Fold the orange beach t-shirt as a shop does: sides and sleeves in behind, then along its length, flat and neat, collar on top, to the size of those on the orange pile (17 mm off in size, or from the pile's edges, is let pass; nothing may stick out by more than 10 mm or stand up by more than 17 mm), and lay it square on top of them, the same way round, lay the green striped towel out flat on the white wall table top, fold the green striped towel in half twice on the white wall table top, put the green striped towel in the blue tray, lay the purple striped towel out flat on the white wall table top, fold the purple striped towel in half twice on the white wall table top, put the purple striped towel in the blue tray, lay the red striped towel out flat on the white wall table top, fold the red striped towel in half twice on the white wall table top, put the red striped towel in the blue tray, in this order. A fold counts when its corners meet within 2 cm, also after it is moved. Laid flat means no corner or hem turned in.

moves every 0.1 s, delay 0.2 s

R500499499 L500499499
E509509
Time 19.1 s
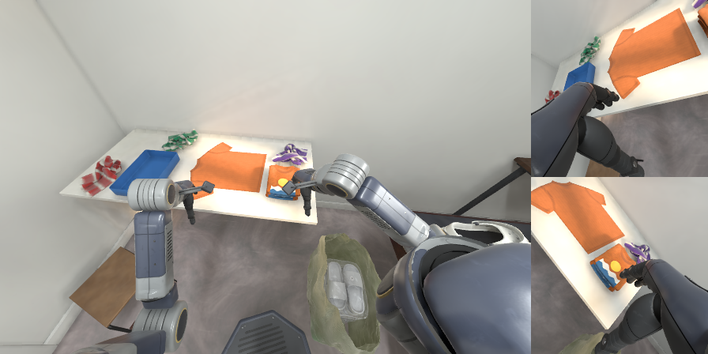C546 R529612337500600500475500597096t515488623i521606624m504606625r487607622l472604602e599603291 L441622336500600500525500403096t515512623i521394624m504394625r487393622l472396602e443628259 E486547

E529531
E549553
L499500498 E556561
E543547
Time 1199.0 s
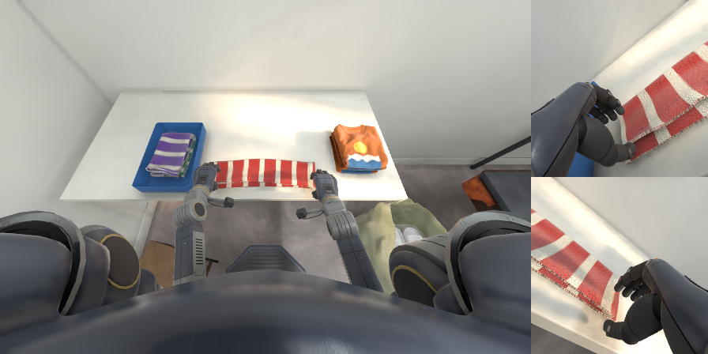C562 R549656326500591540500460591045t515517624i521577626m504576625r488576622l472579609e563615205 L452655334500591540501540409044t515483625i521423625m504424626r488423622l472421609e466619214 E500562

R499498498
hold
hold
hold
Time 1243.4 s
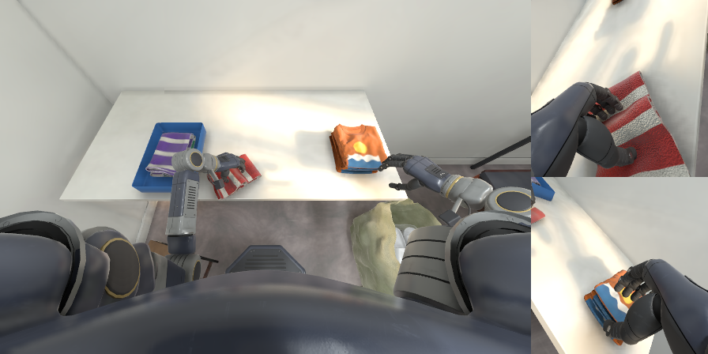C562 R598621318481593532454462580045t515517624i521577626m504576625r488576622l472579609e600600210 L469658339501600501427501432060t514489625i521415625m504412625r488416622l473415610e445629251 E500562

L497501497500489500500t501500500m500503500r500505500l500504500
L497502498500489500500i500503500
L497501498500489500500m500502500r500502500l500502500
L497501498499489500500r500502500
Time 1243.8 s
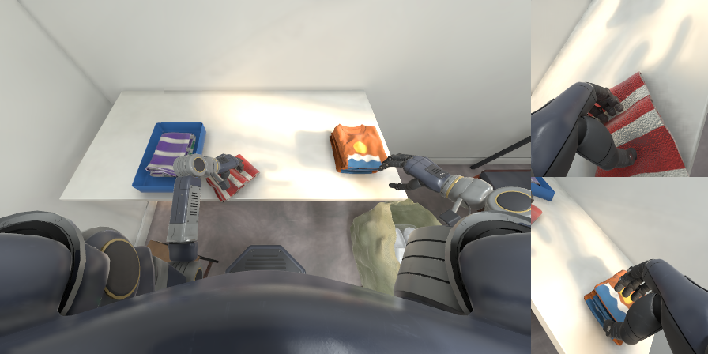C562 R598621318481593532454462580045t515517624i521577626m504576625r488576622l472579609e600600210 L468659339501600501439501421058t514490624i521418625m505415625r488421622l473420609e447630246 E500562

L498501498499489500500t501500500m499502500l500501500
L498501498500490500500i500501500r500502500l500501500
L498501497500490500500
L497501497500489500500t501499500i500501500l500501500
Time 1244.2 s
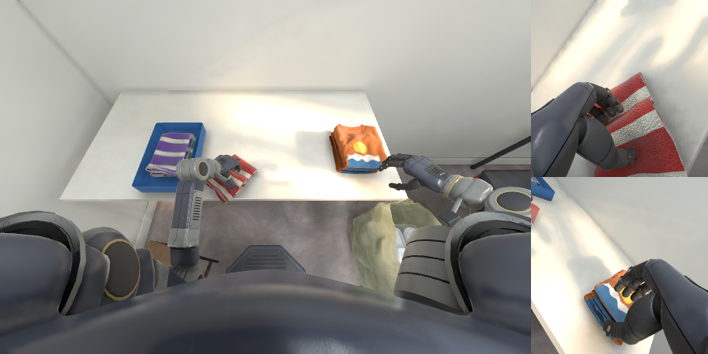C562 R598621318481593532454462580045t515517624i521577626m504576625r488576622l472579609e600600210 L467658338500600501452501412056t514489624i521419625m504417625r488423622l472421609e448629243 E500562

L497501498500489500500m500501500l500501500
L497501498500489500500i500502500r500501500
L497501498500489500500m500501500l500501500
L498501498500489500500r500502500
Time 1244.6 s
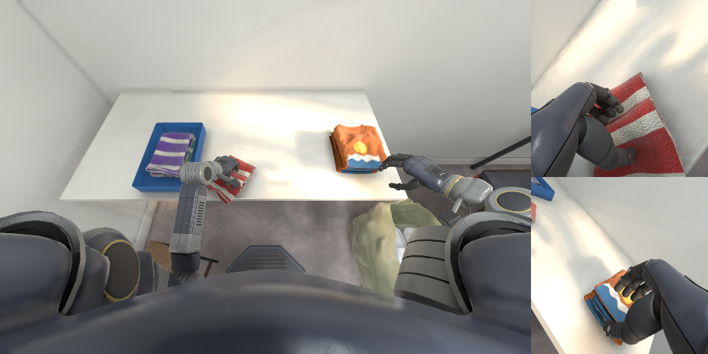C562 R598621318481593532454462580045t515517624i521577626m504576625r488576622l472579609e600600211 L467658338500600501466501406054t514488624i521420625m504418625r488424622l472422609e449629240 E500562

L498501498500489500500m500501500l500501500
L498501498500490499500
L497501498500490499500t501499500
L497501498499489500500
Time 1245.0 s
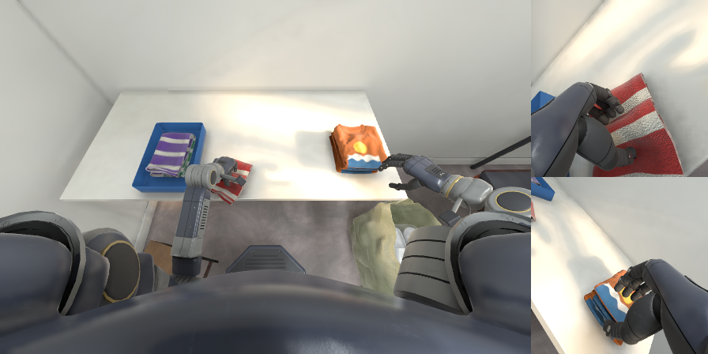C562 R598621318481593532454462580045t515517624i521577626m504576625r488576622l472579609e600600211 L466659338500600501481501402053t514488624i521421625m504419625r488425622l472423609e449629238 E500562

L498501498499490500500l500501500
L498501498500491500500i500501500m500501500
L498501498500493500500
L498502498500495500500
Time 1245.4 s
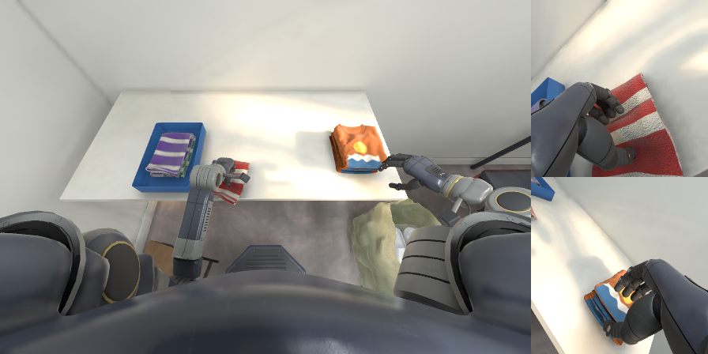C562 R598621318481593532454462580045t515517624i521577626m504576625r488576622l472579609e600600210 L466658337500600501495501400052t514487624i521421625m504419625r488426622l472424609e449629237 E500562

L498502499500497500500r500501500
hold
hold
hold
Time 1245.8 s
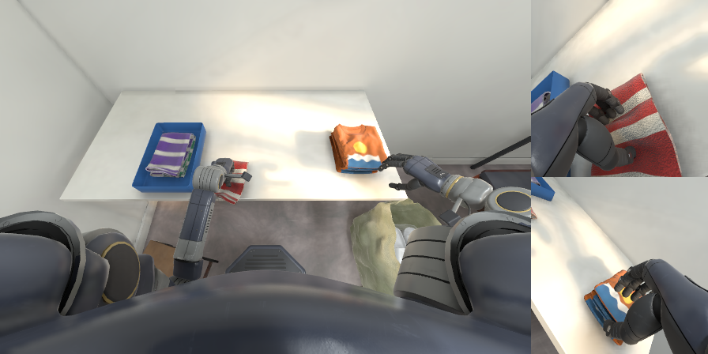C562 R598621318481593532454462580045t515517624i521577626m504576625r488576622l472579609e600600211 L465659337500600502501502400051t514487624i521422625m504420625r488426622l472424609e449629237 E500562

Lt501503501i500497501m500497501r500495500l500495500
Lt501509501i500489501m500490501r500486500l500489500
Lt501513500i500484500m500486500r500484500l500482498
Lt501512500i500486500m500487500r500484499l501488498
Lt501510499i500490499m500491499
Lt501507499i499494499m500495500l500497499
